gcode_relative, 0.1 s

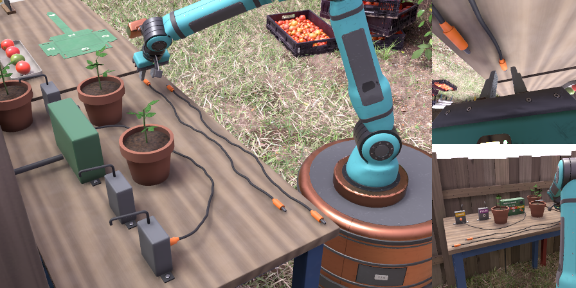R 609 -571 841, -7 -52 -85, 99 -12 0, 30. Camera 1392 873 1661, -49 -66 -57, -79 61 -2

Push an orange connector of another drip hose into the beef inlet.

G91 G1 X-0.1 Y-0.6 Z-1.8
